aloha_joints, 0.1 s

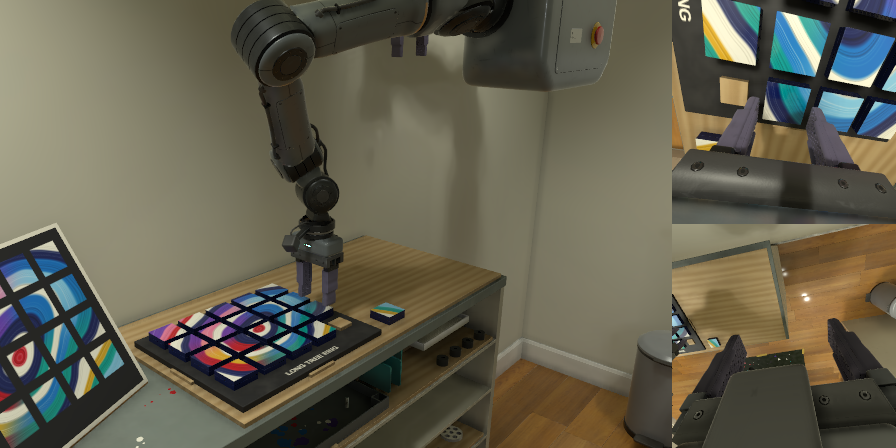R joints 138 33 -116 119 -73 35 172, 407 -157 508, 0 0 -100, 0 -100 0, 94. L joints 58 75 -115 117 -40 -30 30, 231 371 69, 0 0 -100, 100 0 0, 54. Torso joints 737. Base. Camera -545 1195 577, 63 -71 -31, -75 -66 1
[1.019, 1.309, -2.000, 2.049, -0.703, -0.519, 0.531, 0.58, 2.407, 0.577, -2.032, 2.075, -1.268, 0.613, 3.001, 1.00, 0.737, 0.000, 0.000, 0.000]

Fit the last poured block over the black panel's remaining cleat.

[0.998, 1.302, -2.004, 2.102, -0.700, -0.576, 0.557, 0.68, 2.407, 0.577, -2.032, 2.076, -1.268, 0.613, 3.001, 1.00, 0.737, 0.000, 0.000, 0.000]
